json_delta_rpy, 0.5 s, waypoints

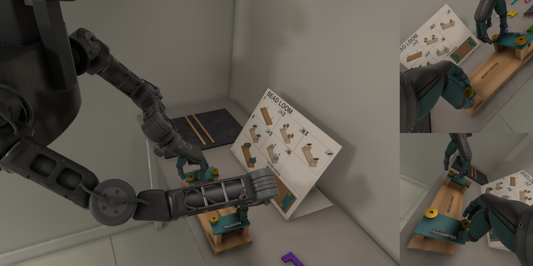R 614 -62 98, 0 -1 -100, -26 97 -1, 38, tips 15 20 125, 24 74 126, 6 73 125, -10 40 66. L 442 72 100, 0 1 -100, -97 -26 0, 39, tips 15 -20 124, 24 -73 125, 7 -74 125, -10 -40 66. Base. Camera 586 -791 866, -11 82 -56, 99 14 0

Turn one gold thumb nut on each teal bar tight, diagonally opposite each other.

{"right": {"position": {"x": 1.2, "y": 2.5, "z": 0.4}, "rotation": {"roll": -0.1, "pitch": 0.0, "yaw": -0.2}, "grip": 0.29, "thumb": {"thumb_x": 0.0, "thumb_y": 4.5, "thumb_z": 0.0}, "index": {"index_x": 0.0, "index_y": -6.3, "index_z": 0.0}, "middle": {"middle_x": 0.0, "middle_y": -5.0, "middle_z": 0.0}, "ring": {"ring_x": 0.0, "ring_y": 0.0, "ring_z": 0.1}}, "left": {"position": {"x": -1.0, "y": -0.1, "z": 0.0}, "rotation": {"roll": 0.2, "pitch": 0.2, "yaw": -0.2}, "grip": 0.31, "thumb": {"thumb_x": 0.0, "thumb_y": -4.5, "thumb_z": 0.0}, "index": {"index_x": 0.0, "index_y": 3.5, "index_z": 0.0}, "middle": {"middle_x": 0.0, "middle_y": 5.0, "middle_z": 0.0}, "ring": {"ring_x": 0.0, "ring_y": -0.2, "ring_z": 0.5}}}
